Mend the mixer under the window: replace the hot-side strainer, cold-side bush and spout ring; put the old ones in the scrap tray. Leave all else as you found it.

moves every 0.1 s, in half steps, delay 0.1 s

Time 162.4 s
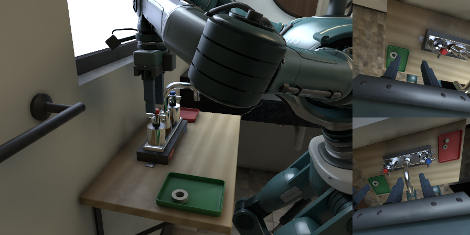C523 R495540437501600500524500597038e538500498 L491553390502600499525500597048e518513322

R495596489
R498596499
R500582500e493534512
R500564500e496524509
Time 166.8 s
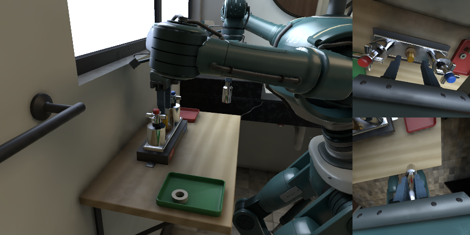C523 R545556462501600500524500597017e559506536 L494572434502600499525500597048e502516360

L502498500
hold
hold
hold
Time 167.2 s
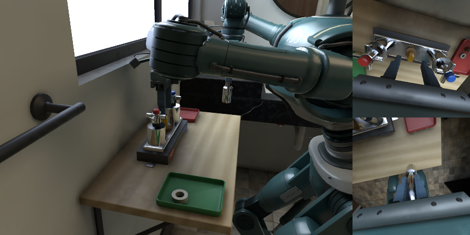C523 R545556462501600500524500597017e559506536 L495572434502600499525500597048e503516360

L499522496
L499544496
L500556498
L498556499
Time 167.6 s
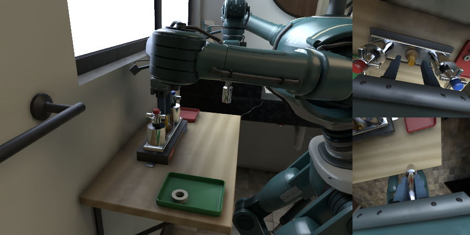C523 R545556462501600500524500597017e559506536 L494578434502600499525500597048e502518360

L500546500e499514502
L500532500
L500516500
L500506500
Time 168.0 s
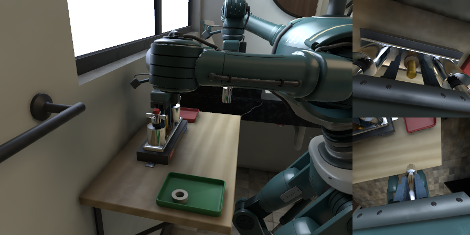C523 R545556462501600500524500597017e559506536 L494587434502600499525500597048e502522360

hold
L500500500500500500479
hold
hold
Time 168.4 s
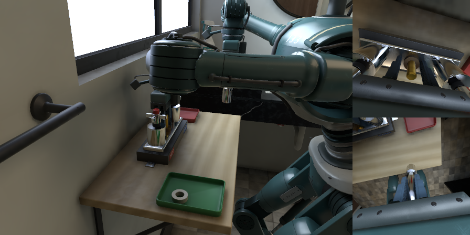C523 R545556462501600500524500597017e560506536 L494587434502600499525500597040e502522360

hold
hold
hold
L500476498500500500490
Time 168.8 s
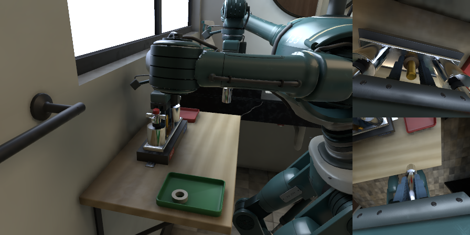C523 R545556462501600500524500597017e560506536 L494587434502600499525500597035e502522360

L500452498
L500436500
L500430500
L500420500
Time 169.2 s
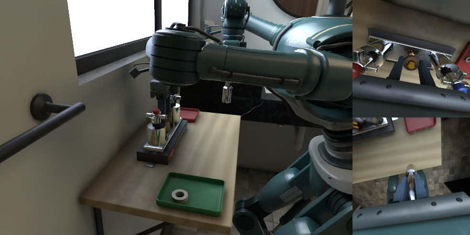C523 R545556462501600500524500597017e560506536 L494579434502600499525500597035e502519360

L501410504
L502406518
L505410538
L509434566
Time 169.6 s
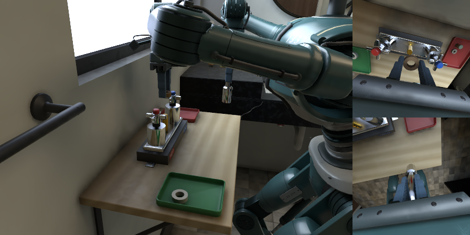C523 R545556462501600500524500597017e559506536 L494558436502600499525500597035e504510361

R500498500 L512462587
L519492598e512486594
L524514601
L529530598
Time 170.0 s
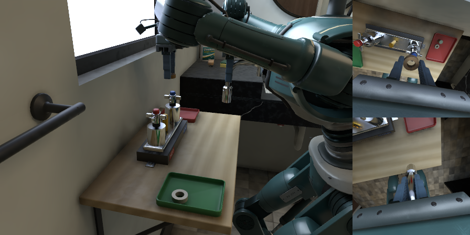C523 R545555462501600500524500597017e559506536 L497551453502600499525501597035e506505379

L534542593
L536556582
L535568572502498500500
L530580559
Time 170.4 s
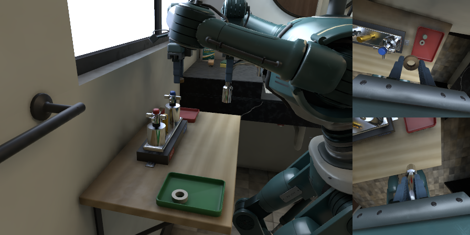C523 R545555462501600500524500597017e559506536 L506561474502600499525501597035e510509398

L525592545
L517600529
L509600514
L503588505
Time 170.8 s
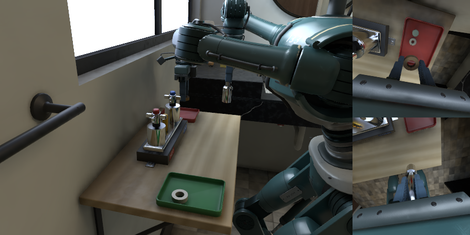C523 R545555462501600500524500597017e559506536 L510582483502600499524500597035e513519408

L500574502500500502500
L500554500
L500536500
L498518499
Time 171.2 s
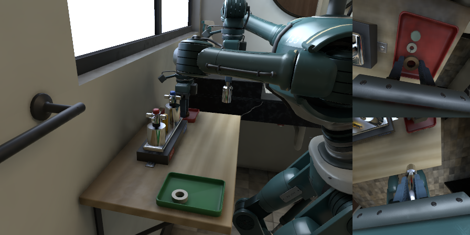C523 R545555462501600500524500597017e559506536 L511596483501600499524500597035e513528410

hold
L500502500
hold
L500502500500500500510
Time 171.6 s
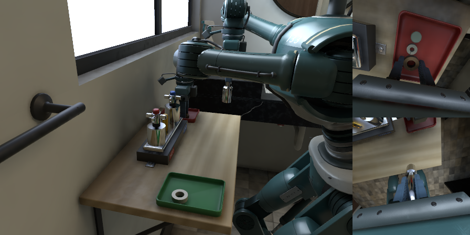C523 R545555462501600500524500597017e559506536 L511597483501600499524500597035e513529410

L500502500500500500508
L500502500
hold
L500498500
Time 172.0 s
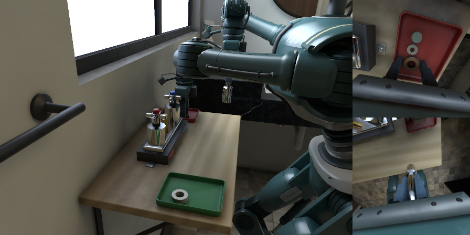C523 R545555462501600500524500597017e559506536 L511598483501600500524500597043e513529410

L500476500
L500450500
L500428498
L500414498
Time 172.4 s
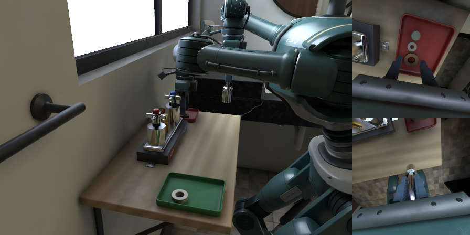C523 R545555462501600500524500597017e559506536 L511593483501600499524500597043e513526409

L496410491
L492412483
L485416473
L481424461500500498506
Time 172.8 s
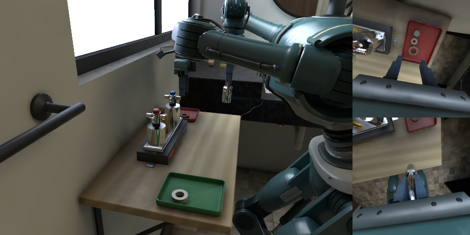C523 R545555462501600500524500597017e559506536 L509571481501600499524500597043e512516407

L474438451500494500500
L472454443500484500500e484466442
L470468433500474500500
L470478427498468500500
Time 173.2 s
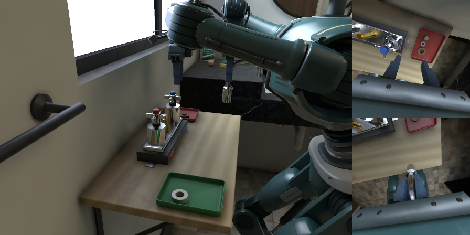C523 R545555462501600500524500597017e559506536 L503559470501600500516500599049e509509397

L471490421498468499500
L473498418500472498500
L476502415500476500500
L481502412498476500500
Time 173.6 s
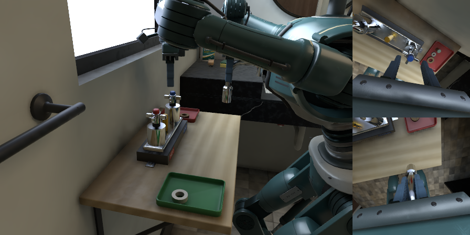C523 R545555462501600500524500597017e560506536 L497557452502600500494500600049e505506380

L485504411498476500500
L490504412500478500500
L494504411500478500500
L495502411498476499500e515498416
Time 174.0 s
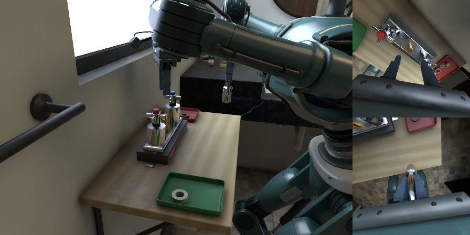C523 R545555462501600500524500597017e560506536 L494558433501600500477500597049e504507361

L499502410498476499500e522496417
L505502408500478500500
L509504406500478500500
L511504405498476500500
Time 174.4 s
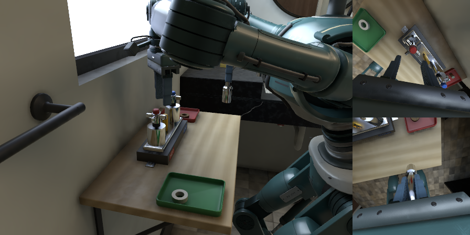C523 R545555462501600500524500597017e560506536 L494558413501600500460500592049e509507342

L514504404498476500500
L519506405498474499500
L524510408500470498500
L523518414500468500500
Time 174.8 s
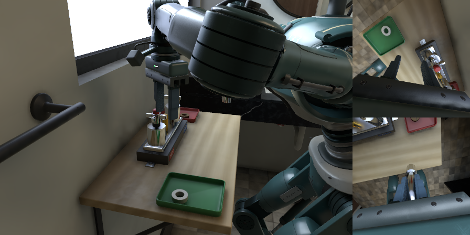C523 R545555462501600500524500597017e560506536 L498560392501600500443501582049e518511323

L522526421498472500500
L524538429498480499500
L524554435
L520568444
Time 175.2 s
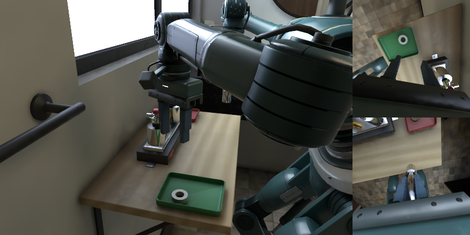C523 R545555462501600500524500597017e560506536 L503566376502600500429501570049e530517308

L515580459e540526470
L511582475e525518484
L505568486
L501548496
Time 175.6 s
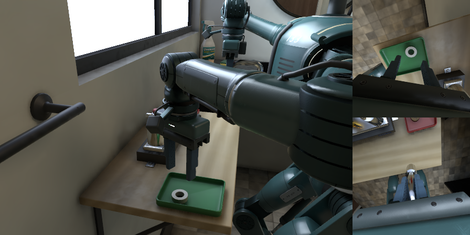C523 R545556462501600500524500597017e559506536 L506583368502600500429502570049e539523301

L498524500
L500508500
hold
L500500500
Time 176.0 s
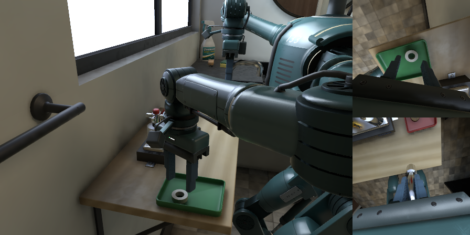C523 R545555462501600500524500597017e559506536 L506588367502600500429502570049e539525301

L500504500
L498520500
L498538500
L500540500
